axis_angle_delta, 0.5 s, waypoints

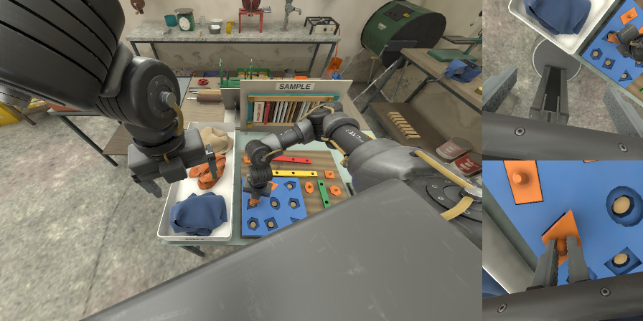R 368 -199 94, 0 0 -100, -59 -81 0, 13. L 317 21 480, 0 0 -100, 0 -100 0, 110. Camera 119 -25 789, 54 -22 -81, -38 -93 0

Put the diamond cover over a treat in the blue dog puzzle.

right position: -0.3 1.4 -0.7; rotation: 0.53 -0.04 0.85 0.5; gripper: 0.9
left position: -0.1 -0.2 0.0
